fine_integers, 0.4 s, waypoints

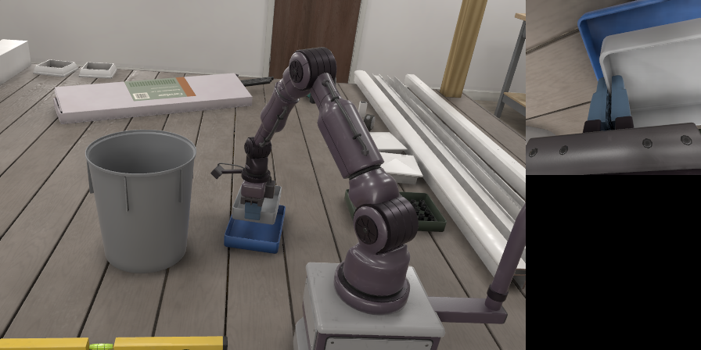R 369 195 95, 0 0 -100, 98 -18 0, 2. Camera -650 254 723, 89 -7 -45, -4 -100 8
36928,19517,9451,24140,20073,4,249

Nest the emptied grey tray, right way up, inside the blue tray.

37002,19452,8132,24155,20070,18,0
